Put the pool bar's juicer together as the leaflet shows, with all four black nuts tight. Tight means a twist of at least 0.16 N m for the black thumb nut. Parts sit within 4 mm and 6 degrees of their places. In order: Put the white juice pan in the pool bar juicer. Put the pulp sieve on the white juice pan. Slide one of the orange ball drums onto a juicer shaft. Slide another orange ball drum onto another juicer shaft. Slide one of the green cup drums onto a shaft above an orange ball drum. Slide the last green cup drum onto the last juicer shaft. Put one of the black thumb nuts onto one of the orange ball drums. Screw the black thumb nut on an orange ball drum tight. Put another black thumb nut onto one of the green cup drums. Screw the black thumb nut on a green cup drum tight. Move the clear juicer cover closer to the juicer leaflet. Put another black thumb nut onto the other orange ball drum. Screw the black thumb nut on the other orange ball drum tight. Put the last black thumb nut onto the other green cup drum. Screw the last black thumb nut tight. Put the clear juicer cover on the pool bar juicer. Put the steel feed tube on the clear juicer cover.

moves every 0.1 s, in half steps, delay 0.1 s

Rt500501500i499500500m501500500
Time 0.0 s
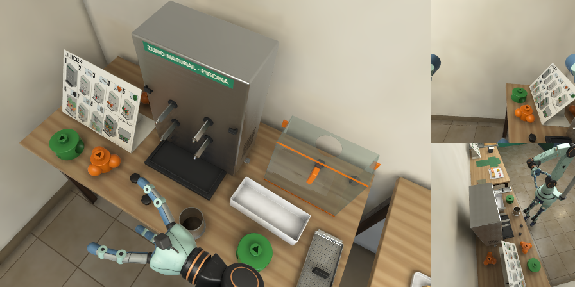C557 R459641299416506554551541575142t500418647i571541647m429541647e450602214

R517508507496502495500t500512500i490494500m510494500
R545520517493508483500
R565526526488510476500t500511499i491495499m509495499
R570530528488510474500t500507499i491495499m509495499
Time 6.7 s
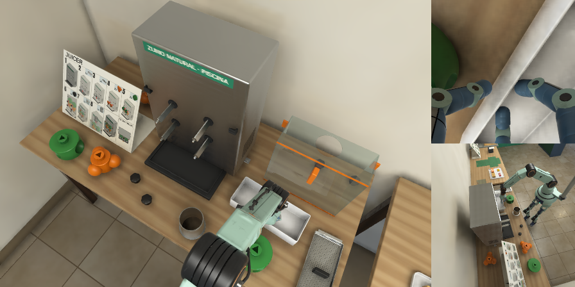C557 R548760337504600506558493581028t500478647i519511647m481511647e502647276

Rt500505500i495497500m505498500
Rt500505500i495497500m505498500
Rt500505500i495497500m505497500
Rt500505500i495497500m505497500
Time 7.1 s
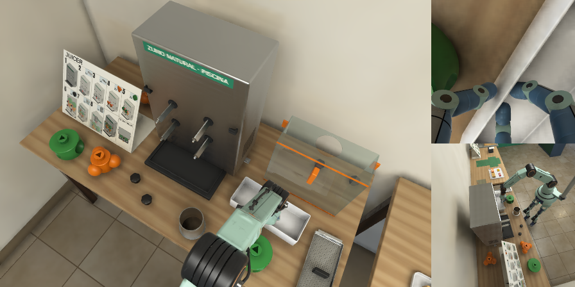C557 R548760336504600506558493581014t500485647i513508647m487508647e502647276

Rt500501500i495497500m505497500
Ri495497500m505497500
Ri495497500m505497500
Rt500502499i498499499m502499499
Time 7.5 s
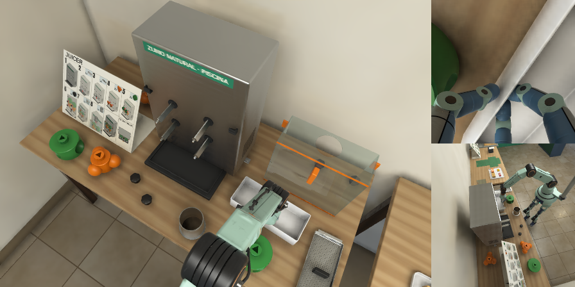C557 R548760336504600506558493581006t500487647i508505647m492505647e502647276

Rt500512495i486492491m513492491
Rt500522488i475486480m524486480
Rt500527482i469482470m531482470
Rt500525483i470483471m530483472
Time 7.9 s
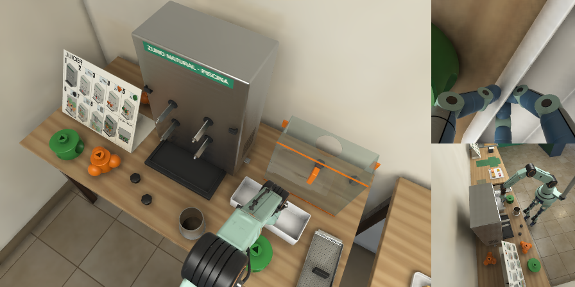C557 R548760336504600506558493581000t500490646i505503646m495503646e502647276

Rt500525483
hold
hold
R500484500
R500468500
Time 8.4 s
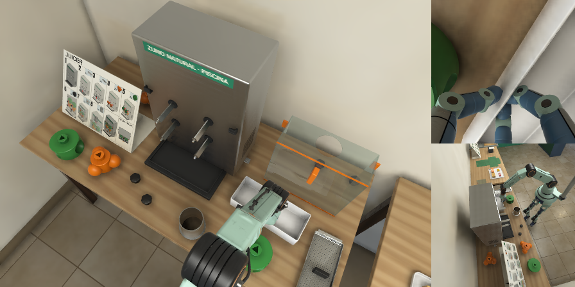C557 R548759337504600505558493581000t500491645i505503646m495503645e502646276

R500462500t500524484i470482472
R499462498
R500460500m530482472
R500460500
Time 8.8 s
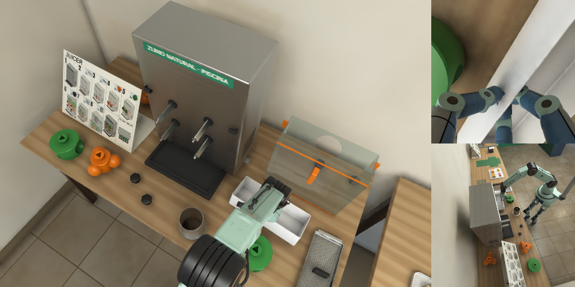C557 R548751336504600505558493581000t500491645i505504646m495504646e501643274

R500462500
R500466500
R500478500
hold
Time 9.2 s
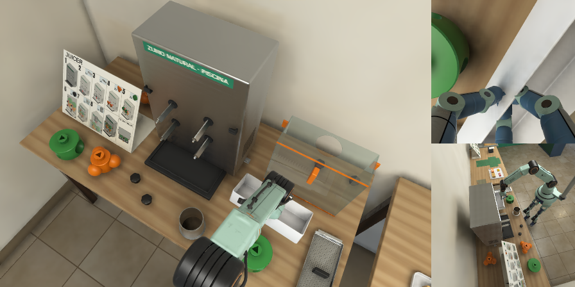C557 R548744336504600505558493581000t500491645i505504646m495504646e499639272

hold
hold
R465482492506498498500
R427468490509498495500
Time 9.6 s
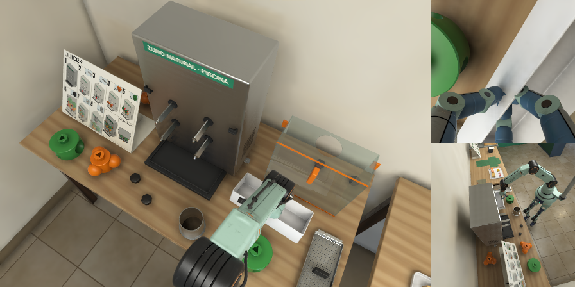C557 R545743336504600507558492581000t500491645i505504646m495504646e497636270

R409472505508498494500
R409486528506496495500
R412494544506498495500
R414496550507498496500
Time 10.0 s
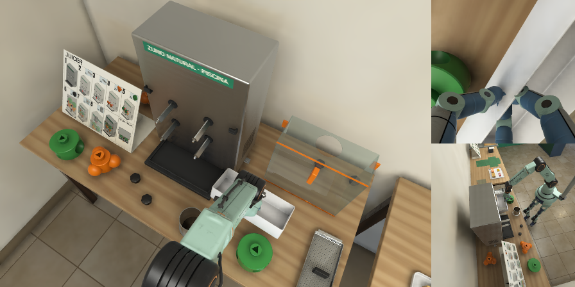C557 R525739341508599512556485582000t500491645i505504646m495504646e486629269

R411494552507498496500
R411494552509498495500
R412496551509498495500
R412496551509498495500
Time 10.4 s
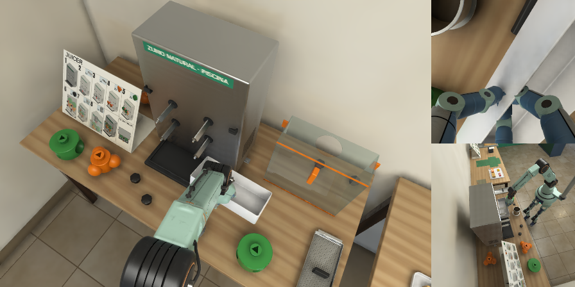C557 R508738351511598517554480582000t500491645i505504646m495504646e479629271

R411496552509496495500
R412496551509496495500
R412494551509498495500
R413496548509498495500
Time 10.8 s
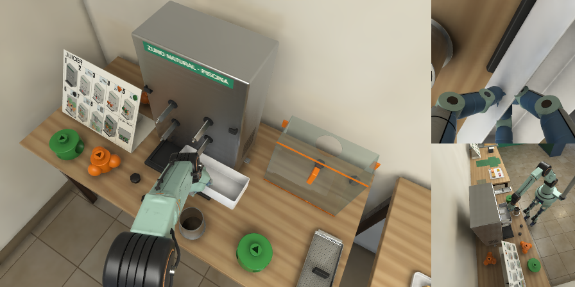C557 R488738363514596522552473581000t500491645i505504646m495504646e471630274

R414496550511496494500
R414498552511496494500
R433504554509498495500
R458512553507498496500
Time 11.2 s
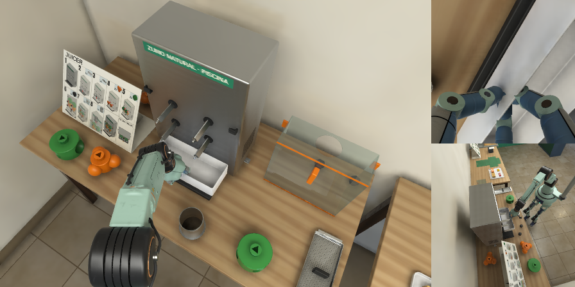C557 R469737374517594528549467581000t500491645i505504646m495504646e462635279

R480508532
R495500509503500500500
hold
R502498499
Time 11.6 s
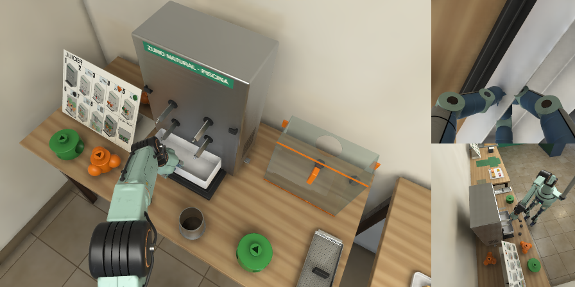C557 R465739380518594531548465580000t500491645i505504646m495504646e459640283

hold
hold
R501518504504500502500
R502538509
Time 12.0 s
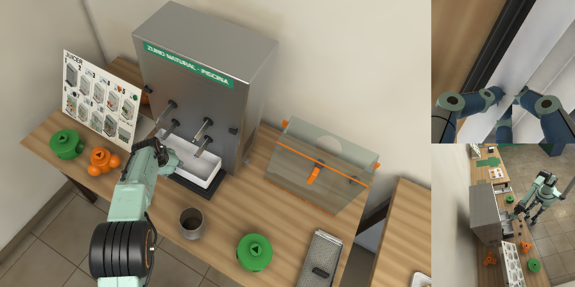C557 R465739380518593531548464580000t500491645i505504646m495504646e459640283

R503546510504500502500
R503546513507500502500
R506536511
R508524509504500502500
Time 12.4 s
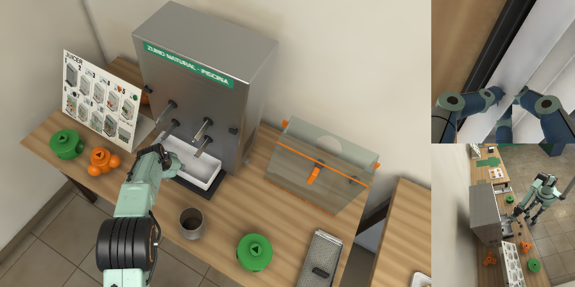C557 R466750383516593534549463579000t500491645i505504646m495504646e460645287

R508514504
R509508498
R506504498500500497500
R500506497499500496500
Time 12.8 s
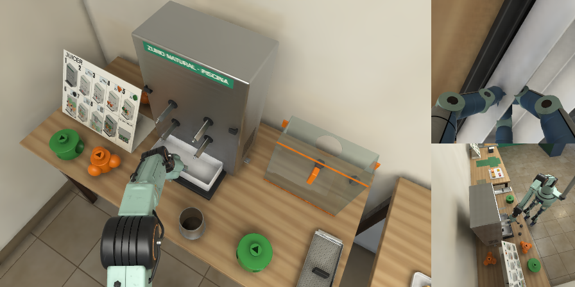C557 R467753384515592535550462578000t500491645i505504646m495505646e461647288

R499508498499500496500
R499508498497500497500
hold
hold
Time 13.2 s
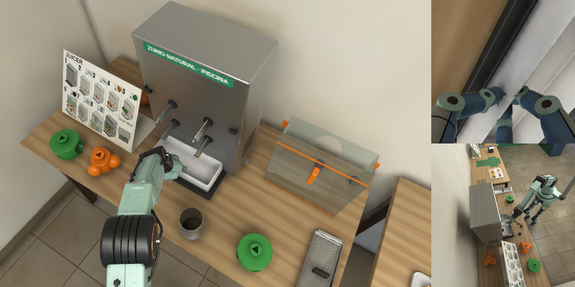C557 R467755383517593533549463579000t500492644i505505646m495505646e460649289

hold
hold
R507496499503502500500
R513492500503506500500
R510496502
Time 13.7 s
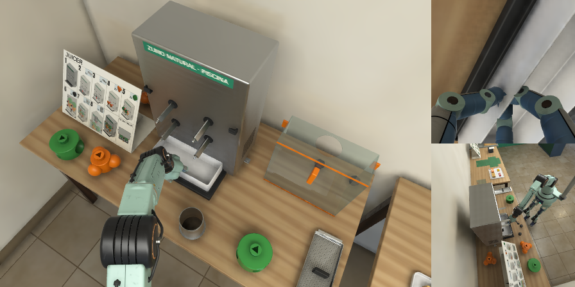C557 R468754383518593534550462578000t500492644i505505646m495505646e460649289

R503504503500502497500
R498508504499500496500
R495508504
R497506503
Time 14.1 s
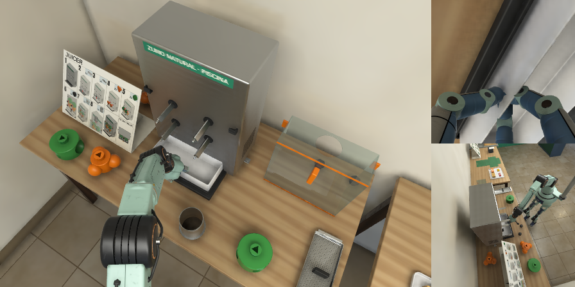C557 R468755383519593533550462578000t500492644i505505646m495505646e460649289

hold
hold
R501502502499500498500t500517490i476485480m524484481
R500500500t500506497i491494495m509494495
Rt500499500i501500500m499500500
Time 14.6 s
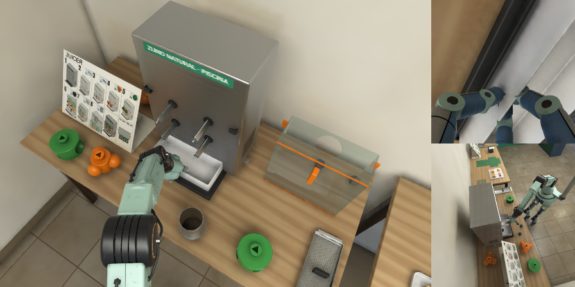C557 R468755383520593532550463578000t500492644i505505646m495505646e460650290

Rt500497500i503501500m498501500
Rt500495500i504502499m496502499
Rt500480501i516508499m482508499
Rt500477502i518509499m479509499
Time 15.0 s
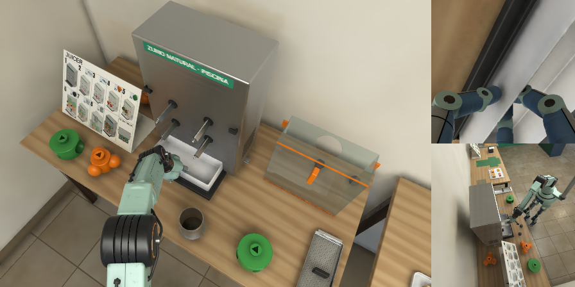C557 R468755383520593532550462578005t500489644i508507647m493507647e460650290

Rt500487502i515506500m485507500
Rt500498501i507503501m494502501
Ri502500501m500500501
R500498500
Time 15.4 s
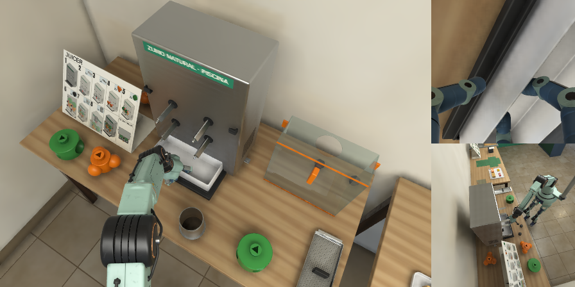C557 R468755383520593532550462578042t500471647i525514647m475515646e460650290

R500496500
R499490498
R499488496
R499492496
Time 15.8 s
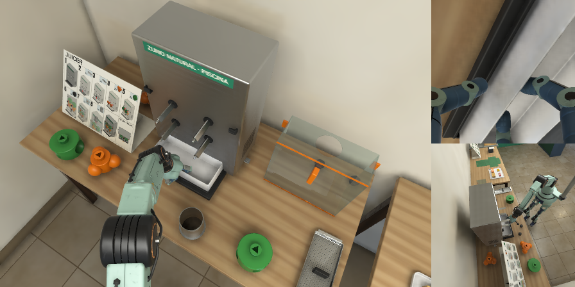C557 R468754383520593532550462578040t500472647i525514647m476514647e460649289

hold
hold
R506464479498506501500
R516434456495514504500
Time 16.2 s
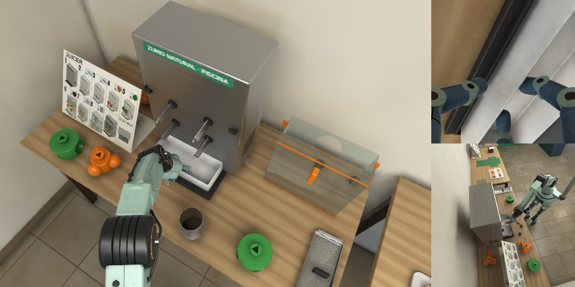C557 R468753383520593532550462578040t500472647i525514647m476514647e460648289

R537444438492524506500
R555470429489532506500
R561482429489534506500
R564484430489536506500
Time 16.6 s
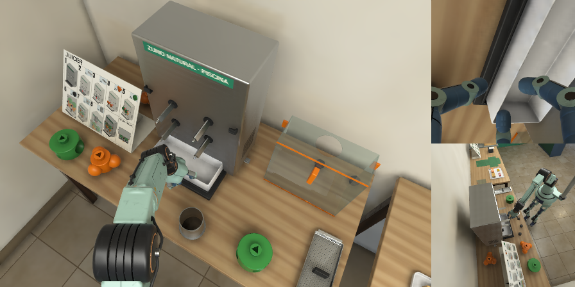C557 R476742370521595524563468570040t500472647i525514647m476514647e463637281

R568488431489536506500
R569492436489536506500
R573494440491536505500
R577496442493536504500
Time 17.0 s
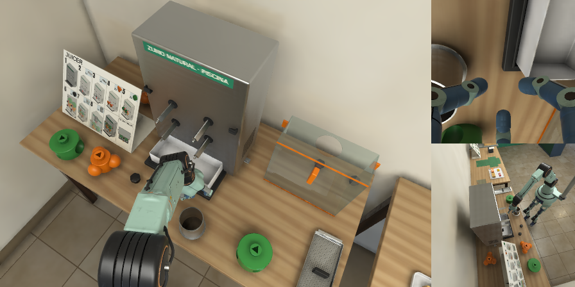C557 R492740353521597510583477550040t500472647i525514647m476514647e471630274

R581502444493536504500
R585506449494536502500
R587506452496536501500
R590508452496536501500
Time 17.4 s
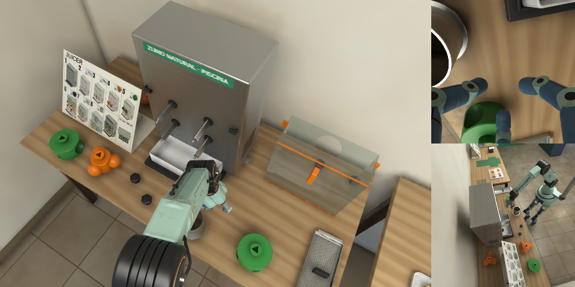C557 R511740341520598500595481526040t500472647i525514647m476514647e479629272

R591508454496536501500
R591508454496536501500
R590508452497538500500
R583508456498536501500
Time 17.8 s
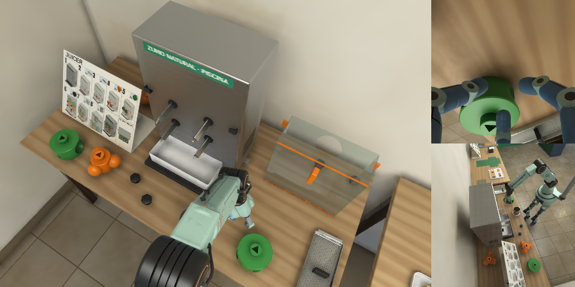C557 R531742331517598492599483499040t500472647i525514647m476514647e488632271

R574508460498536501500
R565504465500536503500
R556504467501536502500
R548502471503536503500
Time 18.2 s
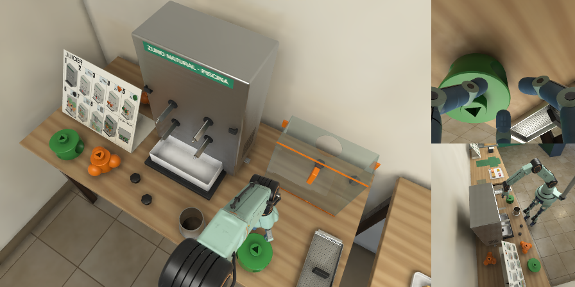C557 R547743322512599488595485472040t500472647i525514647m476514647e497635270

R543502473501536504500
R541502474501536504500
R538502477501536504500
R535502477501536507500
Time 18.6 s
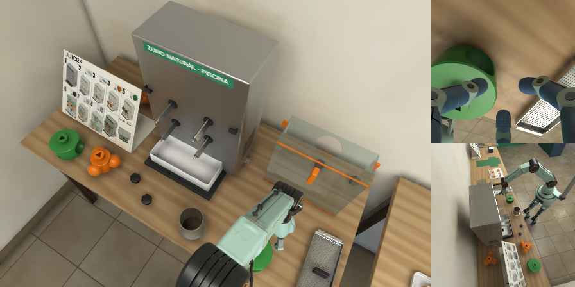C557 R556744316505599487584489447040t500472647i525514647m476514647e504638268

R533500478501536507500
R532500479502534506500
R530500480502536506500
R529500479501536507500
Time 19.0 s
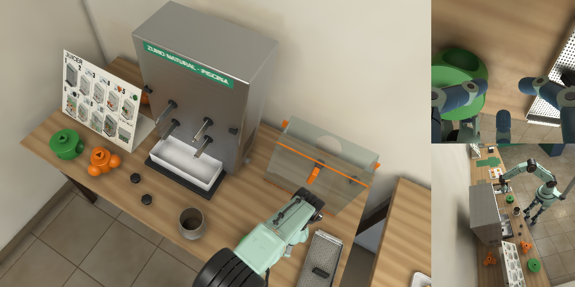C557 R563744312497599487569493428040t500472647i525514647m476514647e509641267

R529500479501534507500
R528500480501534507500
R529500479502536509500
R530500480502536509500
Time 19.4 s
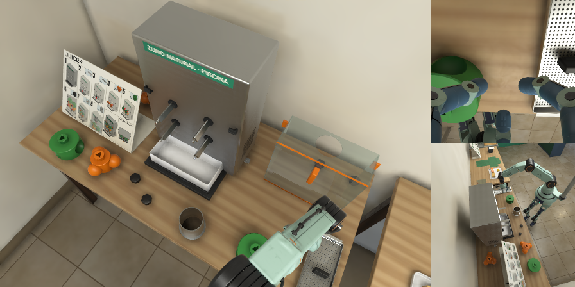C557 R569744307488599490547497412040t500472647i525514647m476514647e515644264

R529500479502536509500
R529502479500534510500
R529500479500534510500
R531500477502534512500
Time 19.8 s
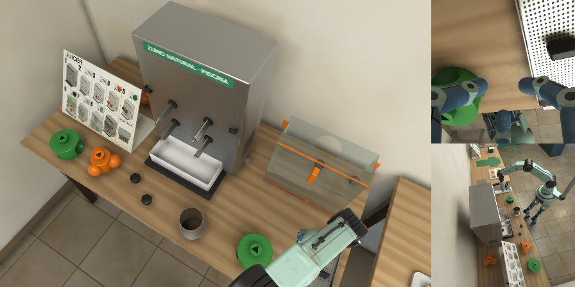C557 R575744303479598496521500402040t500472647i525514647m476514647e522648261

R532500476502536512500
R531502477502534512500
R529502476502534512500
R531500477502534512500
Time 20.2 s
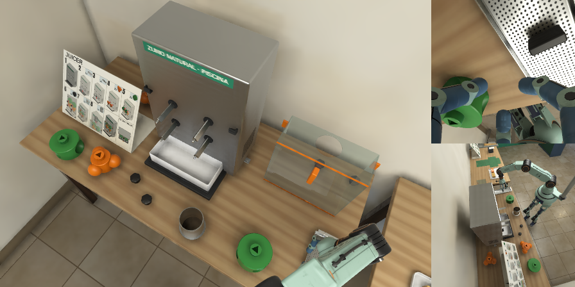C557 R582744298470595504494502400040t500472647i525514647m476514647e529654256

R532500476503534513500
R534502475503534513500
R535504474503534513500
R532512476503530513500
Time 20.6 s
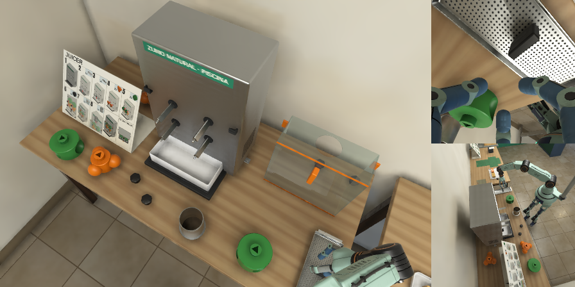C557 R589744293463592514468502405040t500472647i525514647m476514647e536660250

R523536481502522512500
R514556489502514506500
R506542495
R502514499500502500500
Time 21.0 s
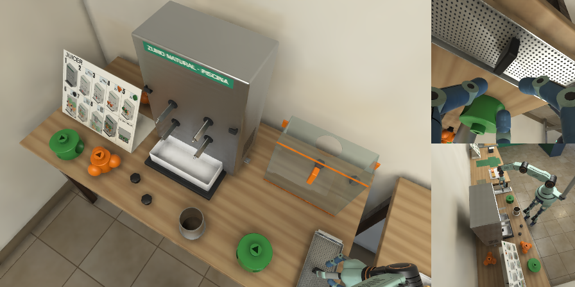C557 R594752289459588523452500412040t500472647i525514647m476514647e542670246

hold
hold
R496520508
R494538515500500497500
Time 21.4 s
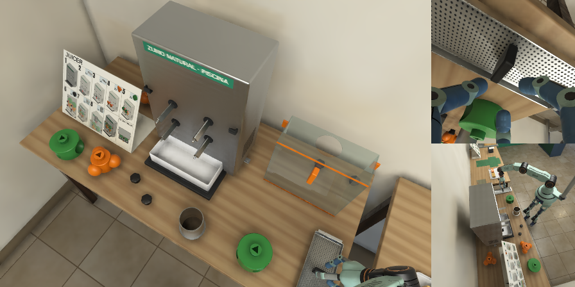C557 R594754289459588523451500413040t500472647i525514647m476514647e543671246

R496540511
R498532504
R500530500
R500528500
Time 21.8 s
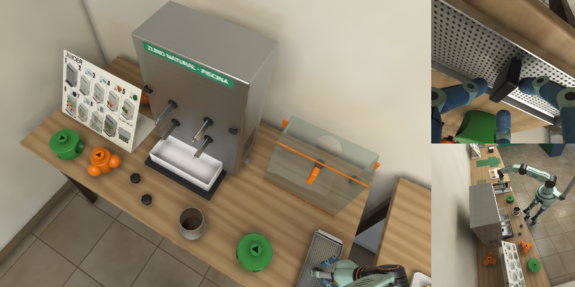C557 R594761291460589523451501413040t500472647i525514647m476514647e543674247

R500518500
hold
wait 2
Rt500505500i495497500m504497500
hold
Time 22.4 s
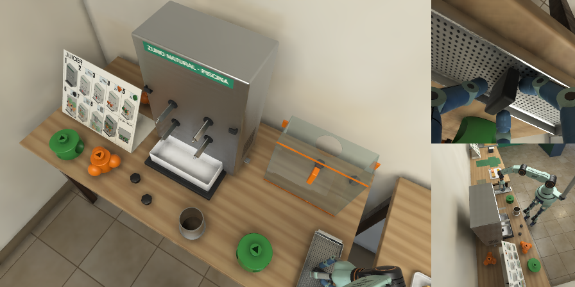C557 R594764291460589523451501413040t500472647i525514647m476514647e543676247

Rt500505500i495497500m505497500
Rt500505500i495497500m505497500
Rt500505500i495497500m505497500
Rt500505500i495497500m505497500
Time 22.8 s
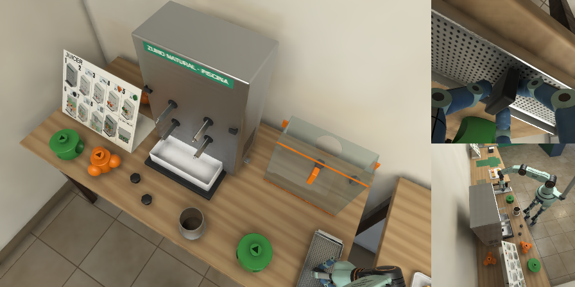C557 R594764291460589523451501413028t500478647i519511647m481511647e543676247

Rt500505500i494497500m505497500
Rt500501500i499499500m505497500
Rm505497499
Rt500500499i501500499m506496499
